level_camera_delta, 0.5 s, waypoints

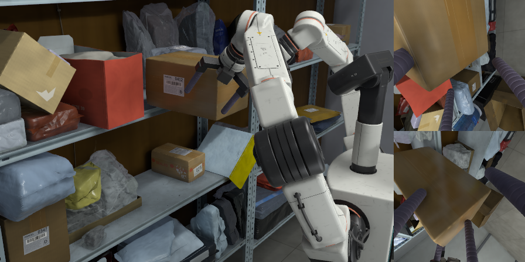R 143 311 1380, -75 66 9, 61 63 48, 116. L 36 309 1226, -42 75 51, 62 65 -44, 116. Camera 1493, 0 32 95, 100 0 0

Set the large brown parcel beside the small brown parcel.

R546565474505498491499 L562567493503505501500
